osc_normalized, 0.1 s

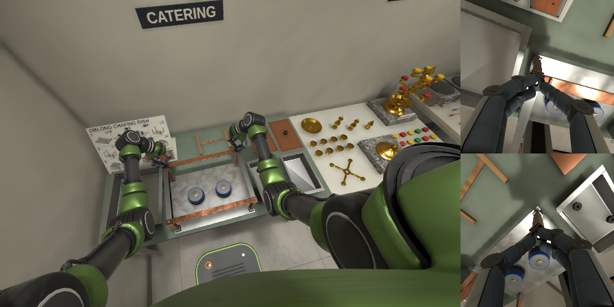R 626 -194 215, -1 -1 -100, -60 -80 1, 3, tips 0 -10 145, 12 10 146, -12 10 146. L 622 202 215, 0 2 -100, 19 -98 -2, 4, tips 0 12 146, 12 -9 146, -12 -9 146. Base. Camera 96 -17 1027, 52 -13 -85, -25 -97 0

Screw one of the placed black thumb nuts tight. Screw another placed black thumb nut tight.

[0.001, -0.003, 0.000, 0.003, 0.001, -0.288, 0.92, 0.000, 0.000, 0.000, 0.000, 0.000, 0.000, 0.000, 0.000, 0.000, -0.001, 0.001, 0.003, -0.002, -0.002, -0.285, 0.92, 0.000, 0.000, 0.000, 0.000, 0.000, 0.000, 0.000, 0.000, 0.000, 0.000, 0.000, 0.000]
